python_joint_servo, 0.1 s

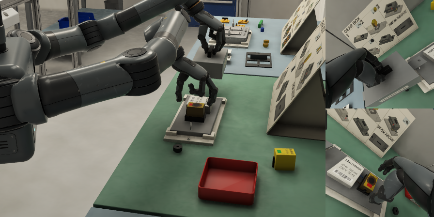R joints 98 20 -72 68 -120 95 -90, 586 111 97, 0 -1 -100, 91 -41 0, 76, tips 17 0 123, 28 93 124, 6 93 124, -13 40 66. L joints 62 60 -26 69 77 -80 -11, 712 381 159, 0 -1 -100, -91 42 0, 8, tips 17 -34 123, 25 -59 125, 6 -59 124, -14 -43 57. Torso joints 572. Base. Camera 236 -1214 666, 17 90 -40, 98 -19 -1
right.servo_j([1.713, 0.346, -1.255, 1.191, -2.086, 1.664, -1.577])
right.gripper.move(0.076)
right.move_thumb(0.017, 0.000, 0.123)
right.move_index(0.028, 0.093, 0.124)
right.move_middle(0.006, 0.093, 0.124)
right.move_ring(-0.013, 0.040, 0.066)
left.servo_j([1.078, 1.042, -0.456, 1.196, 1.347, -1.392, -0.190])
left.gripper.move(0.008)
left.move_thumb(0.017, -0.034, 0.123)
left.move_index(0.025, -0.059, 0.125)
left.move_middle(0.006, -0.059, 0.124)
left.move_ring(-0.014, -0.043, 0.057)
torso.move(0.572)
base.move(0.000, 0.000, 0.000)

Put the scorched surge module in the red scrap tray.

right.servo_j([1.721, 0.314, -1.256, 1.146, -2.094, 1.645, -1.588])
right.gripper.move(0.077)
left.servo_j([1.076, 1.045, -0.457, 1.210, 1.342, -1.392, -0.181])
left.gripper.move(0.000)
left.move_thumb(0.019, -0.055, 0.115)
left.move_index(0.024, -0.047, 0.120)
left.move_middle(0.006, -0.048, 0.119)
left.move_ring(-0.013, -0.043, 0.057)
base.move(0.000, 0.000, -0.001)
